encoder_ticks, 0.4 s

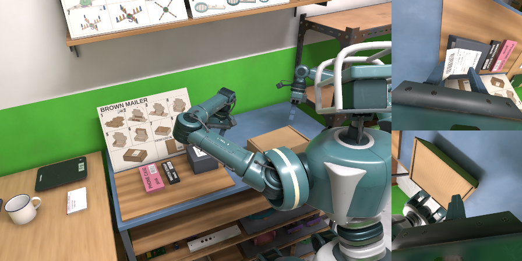R joints 96 32 -86 78 117 -95 -6, 492 -115 913, -24 32 -92, 76 -52 -38, 0. L joints 116 41 -113 96 -84 98 50, 480 276 901, 0 34 -94, 0 94 34, 55. Torso joints 252. Base. Camera -502 587 1630, 81 -20 -54, -29 -95 -8
3140,2417,1075,2932,3375,972,1983,0,3366,2520,762,3144,1090,3168,2616,55,252,0,0,2048

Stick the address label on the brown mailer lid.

3138,2416,1077,2922,3379,970,1984,0,3361,2509,765,3144,1092,3166,2627,43,252,0,0,2048
